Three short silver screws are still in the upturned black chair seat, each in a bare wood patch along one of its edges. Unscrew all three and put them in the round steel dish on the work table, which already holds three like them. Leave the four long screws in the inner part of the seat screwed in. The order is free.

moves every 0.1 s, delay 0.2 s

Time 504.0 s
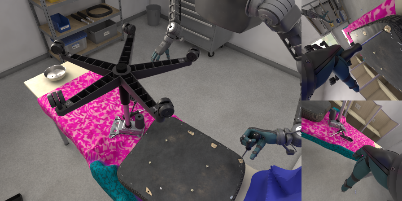C545 R517718560499600500420500440096t515488623i521606624m504606625r487607622e539616649 L593695381416522450547480414030t507511622i520465572m506466571r491470566e678647458

L497502499499500498500
L497504499498500498500
L498502500498500499500
L500501500
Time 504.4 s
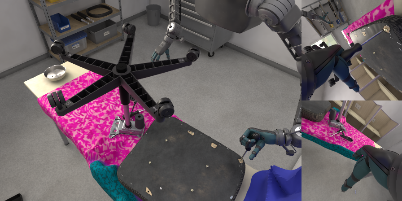C545 R517718560499600500420500440096t515488623i521606624m504606625r487607622e539616649 L592695381416522450546478414030t507511623i520465572m506466571r491470566e678647458

hold
hold
hold
hold
L500501500
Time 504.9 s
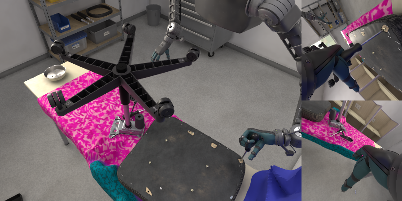C545 R517718560499600500420500440096t515488623i521606624m504606625r487607622e539616649 L592696381417522449546477414030t507511623i520465572m506466571r491470566e678647458

hold
hold
L500501500
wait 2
L501501500500498500500
L502501498500492500500
L503502495500485500500
